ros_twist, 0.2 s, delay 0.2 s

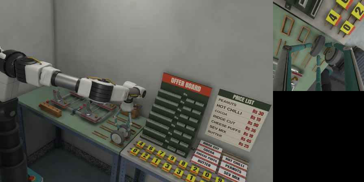R 446 -554 85, 0 0 -100, -100 0 0, 54, tips 0 -34 199, 29 17 200, -29 17 199. Base. Camera -636 -1120 981, 81 39 -45, 49 -86 13

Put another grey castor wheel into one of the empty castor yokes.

twist: {linear: {x: 0.000, y: 0.000, z: 0.000}, angular: {x: 0.00, y: 0.00, z: 0.00}}
gripper: {position: 0.051}
thumb: {thumb_x: 0.000, thumb_y: 0.013, thumb_z: 0.000}
index: {index_x: -0.015, index_y: -0.004, index_z: 0.000}
middle: {middle_x: 0.009, middle_y: -0.005, middle_z: 0.000}
cmd_vel: {linear: {x: 0.000, y: 0.000}, angular: {z: 0.00}}
